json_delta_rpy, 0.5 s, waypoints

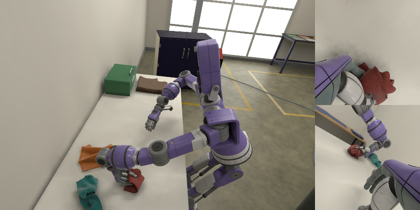R 401 -119 83, 15 31 -94, 40 85 34, 36, tips 15 21 124, 21 72 125, 4 72 125, -13 72 122. L 468 273 46, -96 6 -29, -29 2 96, 8, tips 15 -30 125, 22 -52 125, 4 -53 125, -13 -48 122. Base. Camera 387 968 991, -1 -84 -54, -99 -5 9

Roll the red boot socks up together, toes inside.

{"right": {"position": {"x": 0.2, "y": -0.8, "z": -0.1}, "grip": 0.38, "thumb": {"thumb_x": -0.1, "thumb_y": 0.1, "thumb_z": 0.0}, "index": {"index_x": -0.5, "index_y": 0.5, "index_z": 0.4}, "middle": {"middle_x": 0.0, "middle_y": -0.1, "middle_z": 0.0}}, "left": {"position": {"x": -1.8, "y": -1.3, "z": -0.1}, "rotation": {"roll": -0.1, "pitch": -1.0, "yaw": 0.5}, "grip": 0.00, "thumb": {"thumb_x": 5.0, "thumb_y": -42.9, "thumb_z": -20.1}, "index": {"index_x": -3.3, "index_y": 20.9, "index_z": -10.7}, "middle": {"middle_x": 0.7, "middle_y": 11.7, "middle_z": -5.8}, "ring": {"ring_x": 0.6, "ring_y": 0.8, "ring_z": -1.2}}, "base": {"forward": 0.1, "left": -0.2, "turn_left": 0.0}}
